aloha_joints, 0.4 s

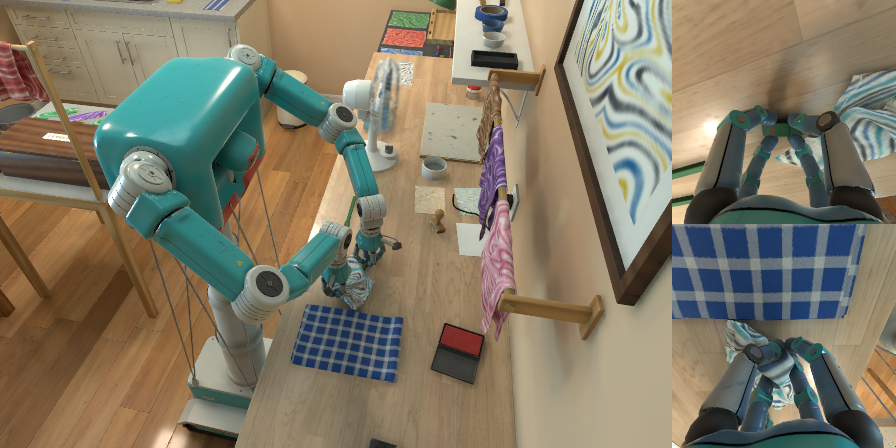R joints 55 28 -78 92 60 -78 -60, 391 -96 964, 0 0 -100, -71 70 0, 1, tips 0 -9 125, 10 0 126, 0 5 127, -8 0 127. L joints 59 17 -80 65 -114 70 -1, 455 76 923, 0 0 -100, 46 -89 0, 20, tips 0 15 122, 19 0 122, 0 -19 122, -15 0 122. Torso joints 681. Base. Camera 582 -909 2011, -16 71 -69, 98 22 -1
[1.025, 0.299, -1.403, 1.139, -1.995, 1.218, -0.010, 0.16, 0.000, 0.015, 0.122, 0.019, 0.000, 0.122, 0.000, -0.019, 0.122, -0.015, 0.000, 0.122, 0.967, 0.490, -1.364, 1.605, 1.052, -1.359, -1.044, 0.01, 0.000, -0.009, 0.125, 0.010, 0.000, 0.126, 0.000, 0.005, 0.127, -0.008, 0.000, 0.127, 0.681, 0.000, 0.000, 0.000]

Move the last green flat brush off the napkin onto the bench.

[1.021, 0.353, -1.397, 1.166, -1.983, 1.214, -0.039, 0.04, 0.000, 0.007, 0.118, 0.007, 0.000, 0.117, 0.000, -0.007, 0.117, -0.005, 0.000, 0.117, 0.967, 0.490, -1.364, 1.605, 1.052, -1.359, -1.044, 0.00, 0.000, 0.009, 0.115, -0.012, 0.000, 0.111, 0.000, -0.018, 0.112, 0.018, 0.000, 0.113, 0.681, 0.000, 0.000, 0.000]
